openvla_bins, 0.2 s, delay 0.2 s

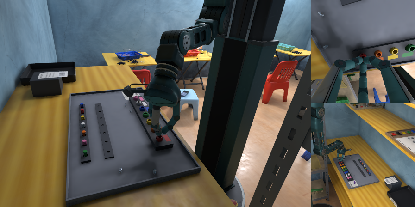R 13 74 583, -5 89 46, 38 -41 83, 4, tips 0 -10 152, 8 5 153, -9 5 152. Base. Camera 394, 5 -89 -46

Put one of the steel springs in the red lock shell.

128 131 129 128 128 128 0 128 128 128 128 128 128 128 128 128 128 128 128
